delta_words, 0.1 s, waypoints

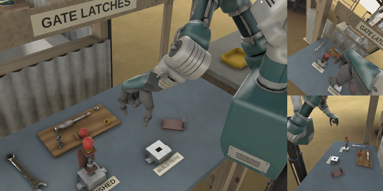R -2 491 546, -9 99 -12, -80 0 60, 32, tips 15 12 124, 15 74 126, 6 43 75, -10 40 66, -22 39 60. Base. Camera 837, 3 61 79, 100 -5 0

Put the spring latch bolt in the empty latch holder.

R left 70 down 60 away 80 tipnear 3 cw 2 tipleft 3 close 6t500507500i500498500m500500499r500500501l500500500 B500500500
